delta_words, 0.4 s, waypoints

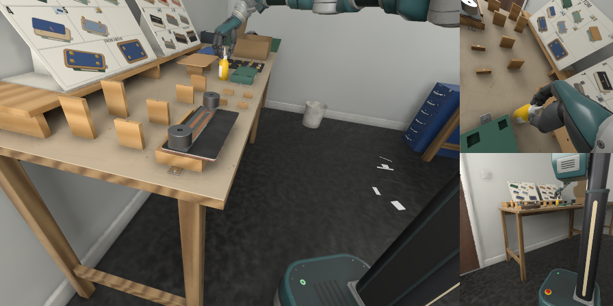R -6 175 949, 1 100 0, -90 1 -44, 17, tips 15 31 124, 23 63 125, 6 64 125, -10 40 60, -21 40 54. Base. Camera 1075, 5 57 82, 100 -8 0

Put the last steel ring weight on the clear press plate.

R up 8 cw 1 close 14t501511497i499495498m500494498r500501498l500500498 B500500500
